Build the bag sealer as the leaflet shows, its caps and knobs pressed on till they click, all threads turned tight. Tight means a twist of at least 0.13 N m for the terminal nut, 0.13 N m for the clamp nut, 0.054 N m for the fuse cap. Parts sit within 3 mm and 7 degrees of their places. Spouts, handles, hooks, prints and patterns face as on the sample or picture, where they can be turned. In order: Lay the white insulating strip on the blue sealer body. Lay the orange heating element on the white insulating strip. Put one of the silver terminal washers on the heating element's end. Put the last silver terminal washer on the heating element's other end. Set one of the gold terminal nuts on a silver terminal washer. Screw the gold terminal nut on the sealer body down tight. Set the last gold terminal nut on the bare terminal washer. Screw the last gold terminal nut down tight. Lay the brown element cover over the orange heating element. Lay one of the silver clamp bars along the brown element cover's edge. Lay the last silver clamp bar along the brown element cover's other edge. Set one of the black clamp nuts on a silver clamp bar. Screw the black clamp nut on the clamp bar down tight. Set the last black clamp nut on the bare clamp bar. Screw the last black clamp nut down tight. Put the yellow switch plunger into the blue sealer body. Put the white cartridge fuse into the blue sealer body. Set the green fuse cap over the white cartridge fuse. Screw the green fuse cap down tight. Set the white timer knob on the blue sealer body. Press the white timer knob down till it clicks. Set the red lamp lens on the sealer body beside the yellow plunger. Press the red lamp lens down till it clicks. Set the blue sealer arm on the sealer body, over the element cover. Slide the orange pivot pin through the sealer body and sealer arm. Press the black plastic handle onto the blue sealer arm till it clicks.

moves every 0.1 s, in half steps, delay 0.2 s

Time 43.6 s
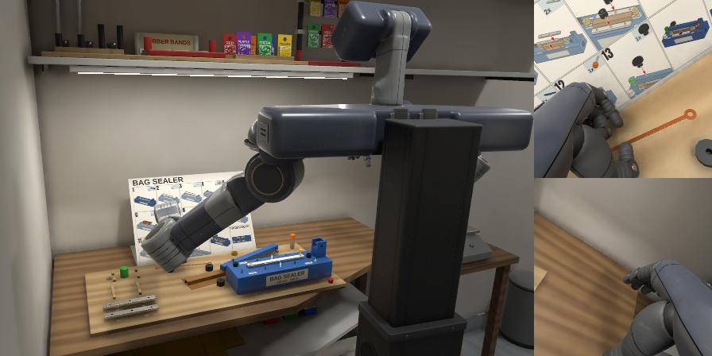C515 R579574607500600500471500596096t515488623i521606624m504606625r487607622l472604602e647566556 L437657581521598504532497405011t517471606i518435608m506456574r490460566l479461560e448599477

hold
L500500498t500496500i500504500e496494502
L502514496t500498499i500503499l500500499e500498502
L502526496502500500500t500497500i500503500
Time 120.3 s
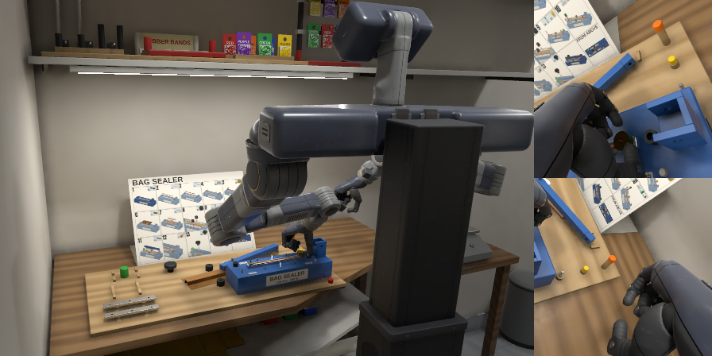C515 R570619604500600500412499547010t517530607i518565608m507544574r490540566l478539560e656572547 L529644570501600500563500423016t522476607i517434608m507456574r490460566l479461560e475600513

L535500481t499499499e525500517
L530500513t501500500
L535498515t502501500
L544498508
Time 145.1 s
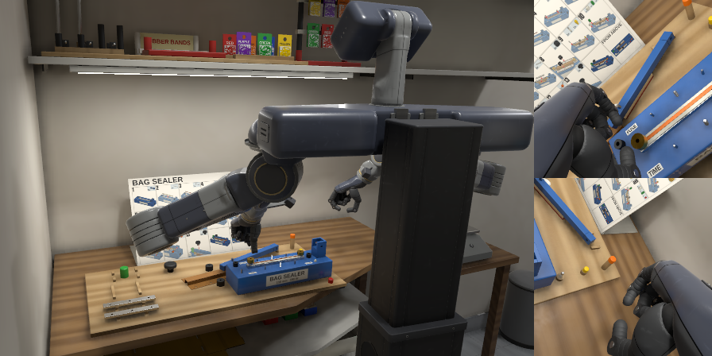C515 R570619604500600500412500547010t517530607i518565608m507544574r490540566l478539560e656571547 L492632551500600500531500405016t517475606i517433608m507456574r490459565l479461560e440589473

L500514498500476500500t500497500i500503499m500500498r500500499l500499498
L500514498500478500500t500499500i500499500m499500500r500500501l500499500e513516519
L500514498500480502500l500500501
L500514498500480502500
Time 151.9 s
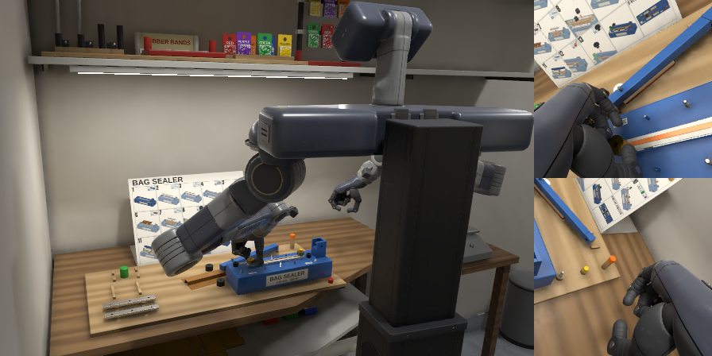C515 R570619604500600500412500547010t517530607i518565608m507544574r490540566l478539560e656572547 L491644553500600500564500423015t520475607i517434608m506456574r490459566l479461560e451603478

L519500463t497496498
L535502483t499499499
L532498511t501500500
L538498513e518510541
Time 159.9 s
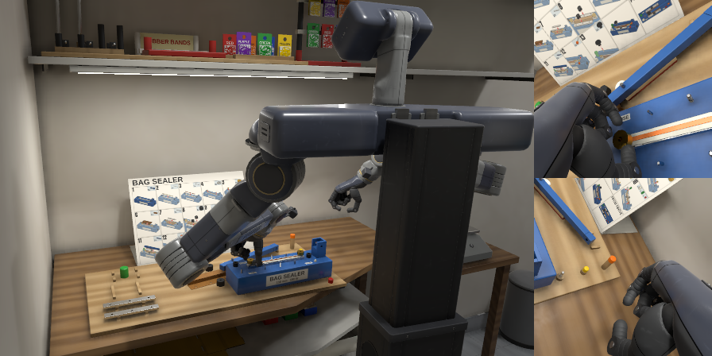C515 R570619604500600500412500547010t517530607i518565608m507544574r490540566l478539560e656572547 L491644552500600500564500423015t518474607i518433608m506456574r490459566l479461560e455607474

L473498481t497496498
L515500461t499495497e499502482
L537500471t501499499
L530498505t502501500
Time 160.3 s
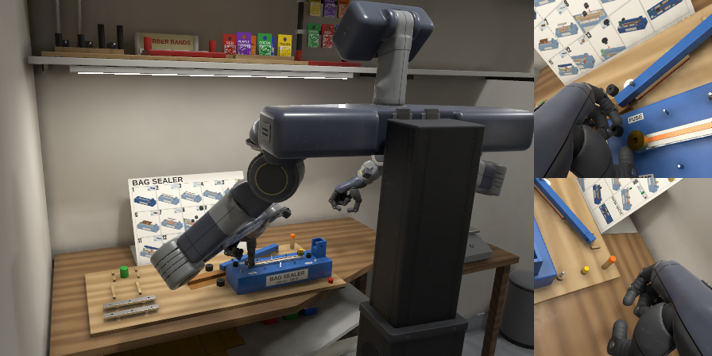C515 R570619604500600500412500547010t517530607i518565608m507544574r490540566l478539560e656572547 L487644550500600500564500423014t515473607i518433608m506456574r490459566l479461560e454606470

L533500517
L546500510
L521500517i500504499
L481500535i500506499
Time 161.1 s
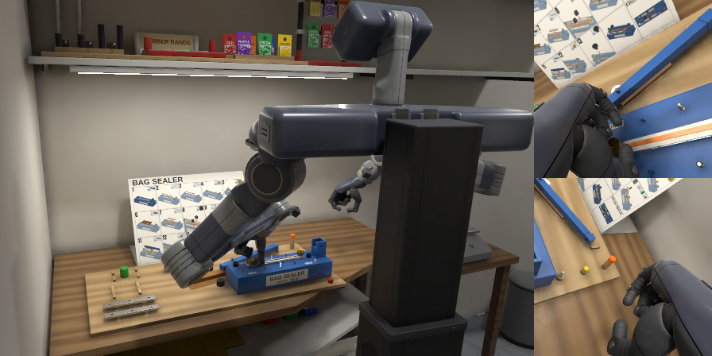C515 R570619604500600500412500547010t517530607i518565608m507544574r490540566l478539560e656572547 L493644555500600500564500423014t517473606i517433608m506456574r490459566l479461560e457609477

L461500483t495498500
L485500473t492495498
L513502486t494494497
L530502507t499498499
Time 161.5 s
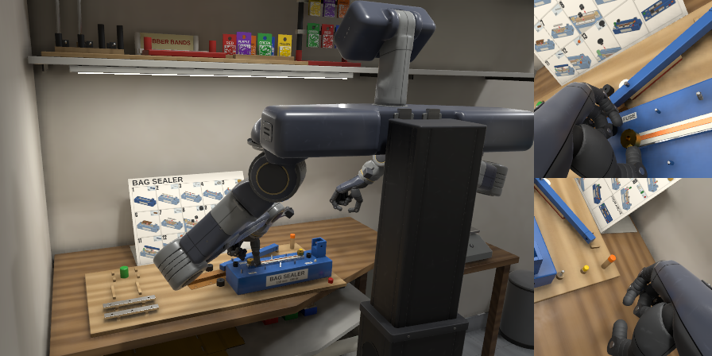C515 R571619604499600500412499547010t517530607i518565608m507544574r490540566l478539560e656571547 L488644551500600500564500423017t521477609i517433608m506456574r490459566l479461560e454607470

L526500511t501500500
L514498503
hold
L498500498
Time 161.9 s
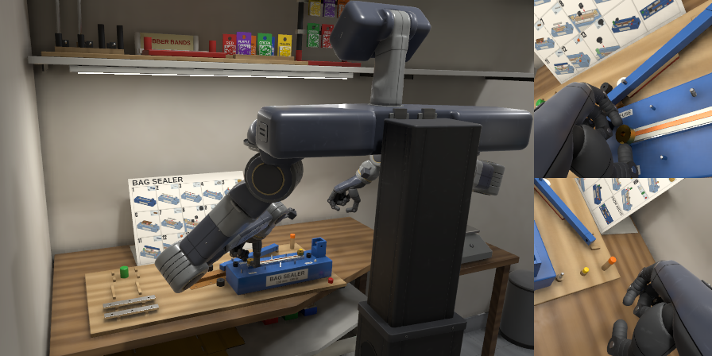C515 R569619605500600500412500547010t517530607i518565608m507544574r490540566l478539560e655572547 L491644551500600500564500423013t516472606i517433608m506456574r490459566l479461560e456609472

Lt500498500i500502500
Lt501495500i501505500
Li501505500
Lt500501500i500505500
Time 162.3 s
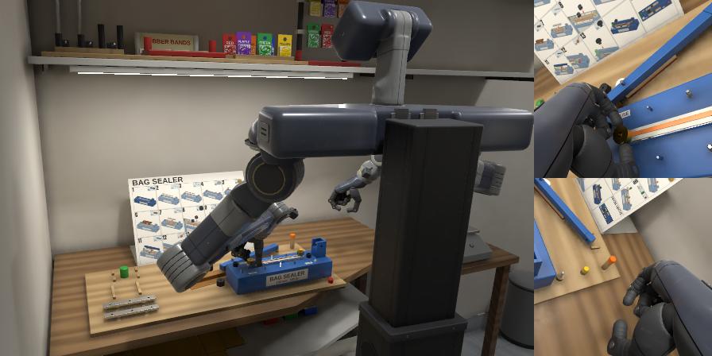C515 R570619604500600500412500547010t517530607i518565608m507544574r490540566l478539560e656571547 L491644551500600500564500423013t517473606i517434608m506456574r490459566l479461560e457609473

Lt500501499i500501499
Lt501494497i501507496m500500498r500500498l500500498
Lt501487494i502512493m500500497r500500497l501500497
Lt501486494i502513493m500500497
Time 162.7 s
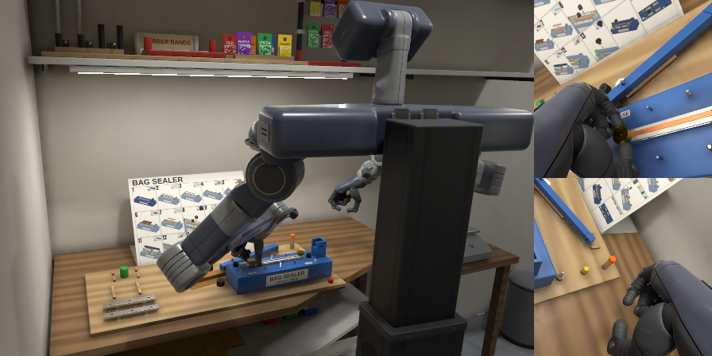C515 R570619604500600500412500547010t517530607i518565608m507544574r490540566l478539560e656571547 L491644551500600500564500423010t517472607i518438608m506456574r490459566l479461560e457609473

Lt501486494i502514493m500500497r500500497l501499497
L498498496500508500500i503514493m500500497r500500497
L496500496500518500500m500500497l500500498
L496500496500526500500t501486493i503515492m500500497r500500497l500500498
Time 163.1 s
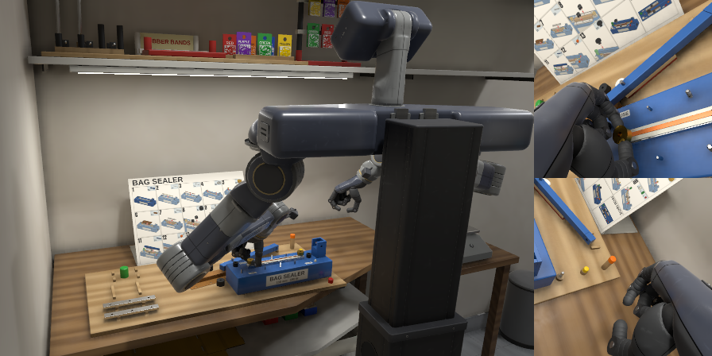C515 R570619604500600500412500547010t517530607i518565608m507544574r490540566l478539560e656571547 L491644551500600500564500423007t518469606i518439607m506456571r490459563l479461557e457609473

L496500498500532498500t500484492i502516491m500500497l500500498e467470483
L496500500500536500500m500500497r500500497l500499498
L496498500500538500500m500500497r499499497l500499498
L498498500500538500500m500500497l500499498
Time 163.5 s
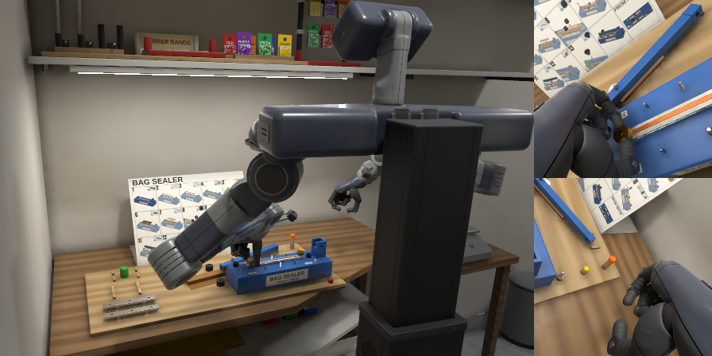C515 R570619604500600500412500547010t517530607i518565608m507544574r490540566l478539560e656572547 L491644551500600500549500413006t520469606i518439607m506456567r491459560l479460554e451604469

L498500500500538500500
L498500500500538500500
L498500500500538500500m500499499r500499499l500499499
L498500500500538498500e470448497
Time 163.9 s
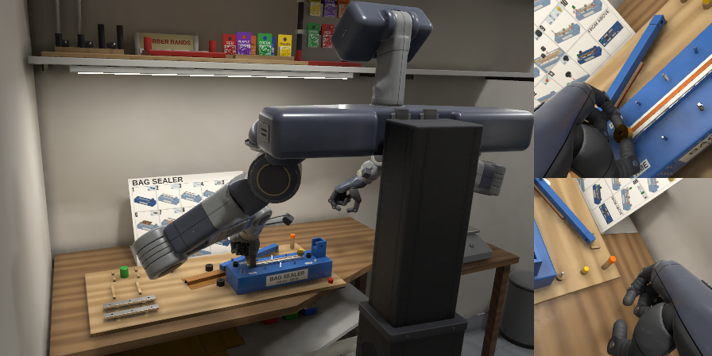C515 R570619604500600500412500547010t517530607i518565608m507544574r490540566l478539560e656572547 L491644551500600500522500403006t520469606i518439608m506456563r490459557l478459552e445597465

L498500500500538498500
L498500500500538500500
L498500500500538500500
L500500500500534500500
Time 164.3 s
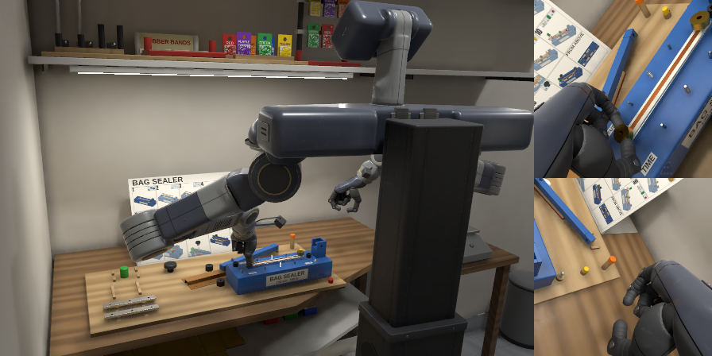C515 R570619604500600500412500547010t517530607i518565608m507544574r490540566l478539560e656571547 L491644551500600500494500400007t521469606i518439608m506455562r490458556l478458551e439587464

L500500498500528500500
L504498498500518498500
hold
hold
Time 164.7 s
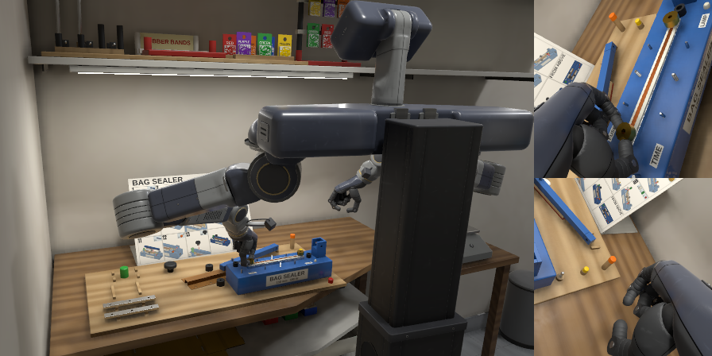C515 R569619604500600500412500547010t517530607i518565608m507544574r490540566l478539560e656571547 L490644552499600500470500404005t518467606i518440607m506455562r490458556l478458551e434576467

L502498496500500500500
hold
hold
hold
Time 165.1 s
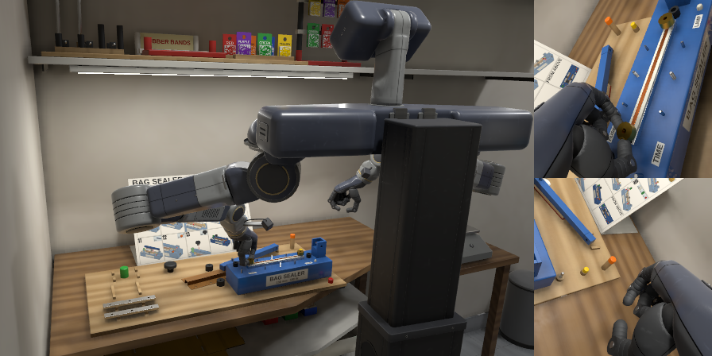C515 R569619604500600500412500547010t517530607i518565608m507544574r490540566l478539560e656571547 L490644552500600500468500405004t517466606i518440607m506455562r490458556l478458551e434575467

hold
L500498498500500500500
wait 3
L504498496t500492495i501509495r500499500
L508498494500502500500t500499499i500502499r500499500
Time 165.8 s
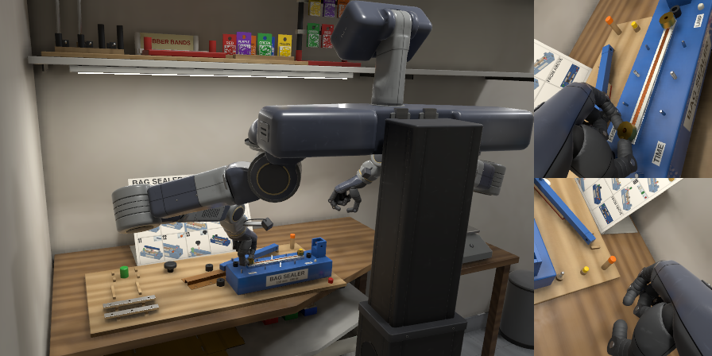C515 R570619604500600500412500547010t517530607i518565608m507544574r490540566l478539560e656571547 L490644552500600500468500405004t518466606i519440607m506455562r490458556l478458551e434575467

L510498494t500501500i500499500r500501500
L510498494t500503500i500498500r500501500
Lt500505501i500498499
Lt500506501i500496499m500501502r500500501l500501501
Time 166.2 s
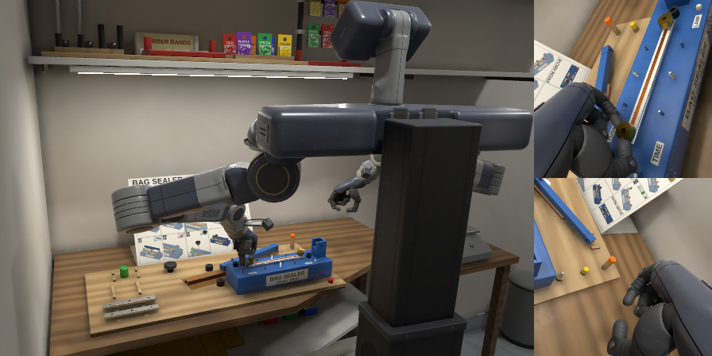C515 R569619604500600500412500547010t517530607i518565608m507544574r490540566l478539560e656571547 L490644552500600500468500405006t517467606i518438608m506455562r490458556l478458551e434575467

Lt500505500i500496499m500501506r500502503
Lt500502500m500502507r500501506l501502505
Li500499501m500501507r500501504l501501503
Lt500499500m500500506r500500503l501501506
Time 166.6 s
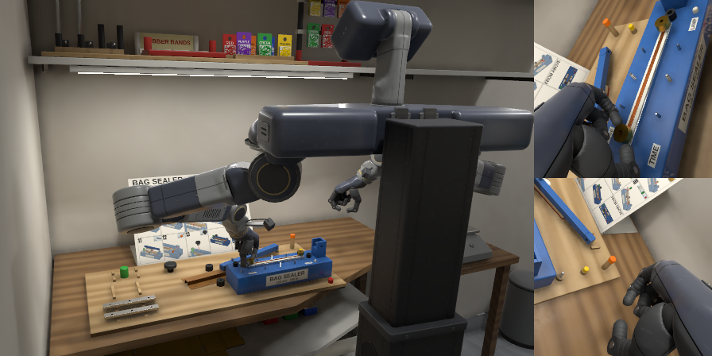C515 R570619604500600500412500547010t517530607i518565608m507544574r490540566l478539560e656571547 L491644551500600500467500406014t517474606i518433607m506456566r490460558l478459552e434575467

Lr500500502
Lr500500502l500501504
Lm500500501r500500502l500500502
Lm500500501r500500502l500500501
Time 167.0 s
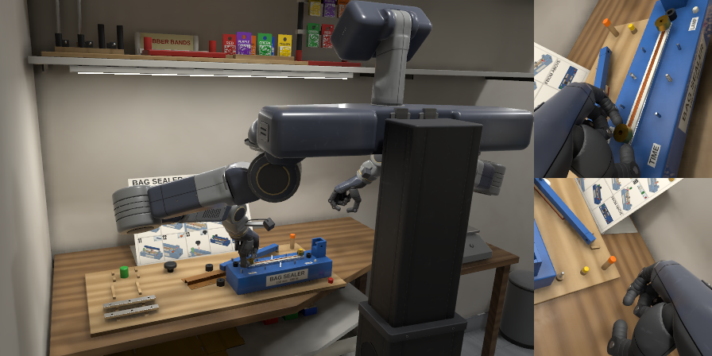C515 R570619604500600500412500547010t517530607i518565608m507544574r490540566l478539560e656571547 L491644551500600500467500406014t517473607i518433608m506457573r490460563l479461558e434575467

Lr500500502
L496494500500498500500t499503500i499498500r500500502
L486484501500490500500
L474482501500480500500t500502500
L460492503500472500500
L450500504502468500500
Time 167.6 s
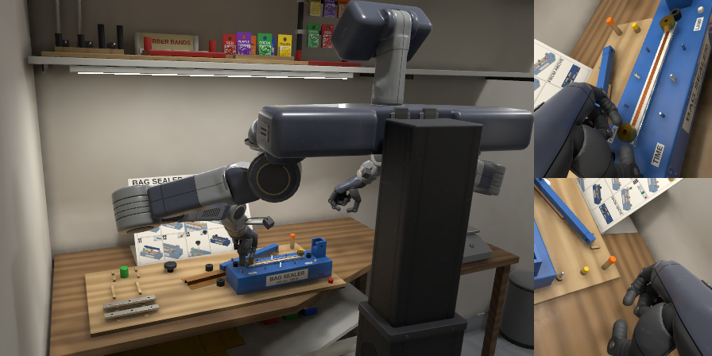C515 R570619604500600500412500547010t517530607i518565608m507544574r490540566l478539560e656571547 L490643552500600500471500404016t517475606i517431608m506457574r490460566l479461559e434575466

L448506506502466500500
L448510506500466500500
L448510506500466500500
L450512506500466502500e510522494
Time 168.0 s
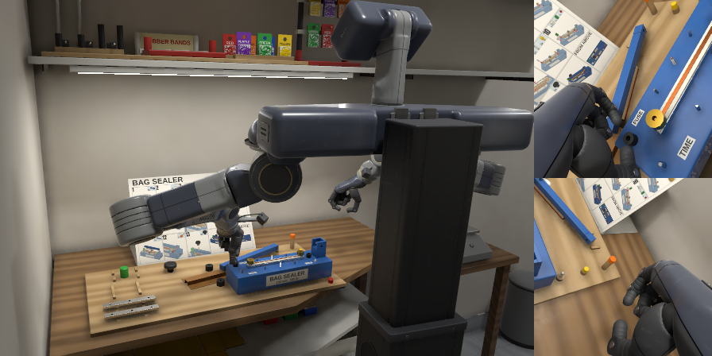C515 R569619604500600500412500547010t517530607i518565608m507544574r490540566l478539560e656571547 L479642553500600500494500400017t517475606i517431608m506457574r490460566l479461559e436580461

L452514506500466502500
L452516506500466500500
L452520506500466500500
L456524504500468502500
